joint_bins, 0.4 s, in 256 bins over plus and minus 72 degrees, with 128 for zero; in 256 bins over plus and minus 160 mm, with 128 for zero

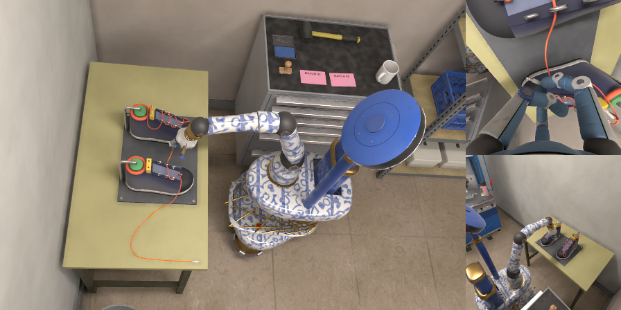R joints -7 16 0 85 -11 66 52, 573 17 165, 26 -15 -95, 70 -65 29, 14, tips 0 28 101, 8 1 135, -8 1 135. Torso joints 350. Base. Camera 627 930 1962, -14 -44 -89, -99 -2 17

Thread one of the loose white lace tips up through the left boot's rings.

109 136 122 112 114 133 209 0 128 128 128 128 128 128 128 128 128 128 128 128 128
